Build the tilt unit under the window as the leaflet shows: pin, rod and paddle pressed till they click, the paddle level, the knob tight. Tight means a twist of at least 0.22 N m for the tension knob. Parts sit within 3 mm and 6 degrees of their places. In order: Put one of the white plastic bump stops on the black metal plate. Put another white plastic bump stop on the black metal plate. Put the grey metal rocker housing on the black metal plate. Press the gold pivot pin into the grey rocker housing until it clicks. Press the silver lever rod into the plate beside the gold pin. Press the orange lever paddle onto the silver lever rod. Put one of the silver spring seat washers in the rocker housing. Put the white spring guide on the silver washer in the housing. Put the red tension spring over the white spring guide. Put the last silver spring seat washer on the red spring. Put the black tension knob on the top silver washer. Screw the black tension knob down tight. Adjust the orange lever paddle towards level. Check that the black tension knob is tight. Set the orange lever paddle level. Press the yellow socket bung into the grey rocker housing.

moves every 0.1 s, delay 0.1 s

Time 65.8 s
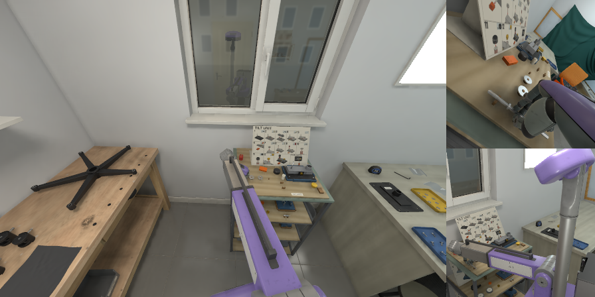C536 R533692429500600500600500495004t515539621i524558622m506558622r492531575l483531566e510639401

R512486498r500499496
R526484496r500499496l501500496
R543482493t501510496r500499496
R554481491
R561482490i499496499r500499496l500500498
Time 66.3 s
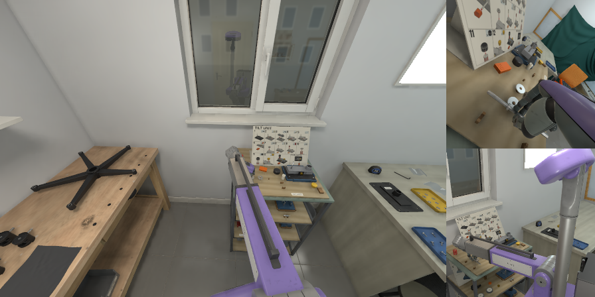C536 R544685427500600500600501495004t515539621i524557622m507558622r492529569l484530560e517634400

R563483490
R565483490i499495499r500500496l500500498
R565484489
R564484490500500499500
R563484490r500500497l500501499
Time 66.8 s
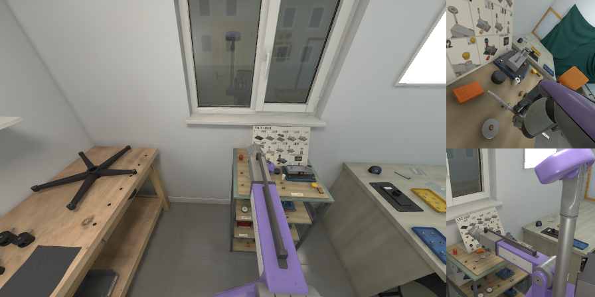C536 R574677423499600500600501495004t515539621i523557622m507558622r492529566l483530557e543627396

R565485490
R565487489
R564489490
R565490490
R565494490
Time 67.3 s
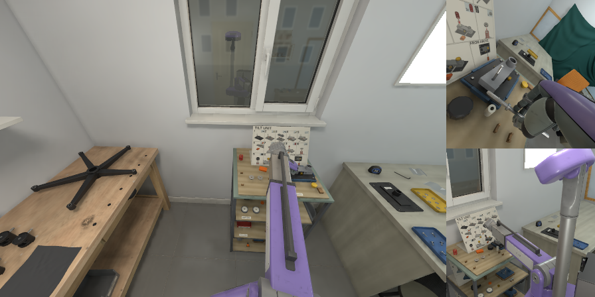C536 R605671418499600500600501495004t515539621i523557622m507558622r492529564l483531556e568622392

R565499489
R562507490
R558515491
R547525493
R534531494
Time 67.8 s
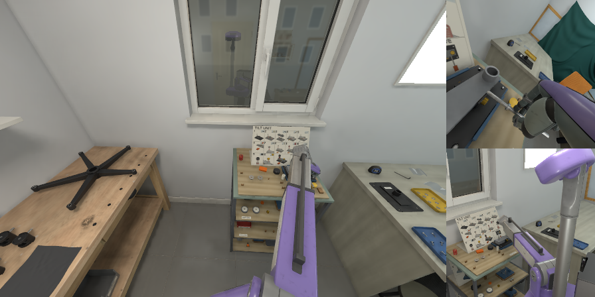C536 R635674414499600500600501495004t515539621i523557622m507558622r492529564l483531556e594623389

R519531496
R508524498
R501514499
hold
R499500500
